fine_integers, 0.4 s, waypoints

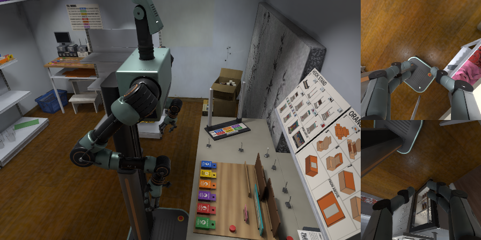R 55 -293 962, -33 -14 -93, 56 -82 -8, 24, tips 0 -21 145, 12 20 146, -12 20 147. L 52 292 961, -34 14 -93, 82 52 -22, 39, tips 0 29 146, 12 -28 146, -12 -28 147. Base. Camera 301 -961 1878, -10 83 -55, 99 10 -3
5507,-29346,96156,29094,9237,-5716,2411,0,-2120,14533,1151,1996,14647,-1152,2007,14672,5247,29171,96110,-13727,-24042,632,3949,0,2870,14567,1152,-2759,14623,-1151,-2820,14682,0,0,0

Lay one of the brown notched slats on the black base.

5361,-29221,96205,29086,9234,-5707,2441,0,-2068,14542,1152,1954,14604,-1151,2003,14719,5109,29305,96071,-13745,-24069,632,3963,0,2867,14572,1151,-2805,14618,-1152,-2813,14688,-2671,2000,1986
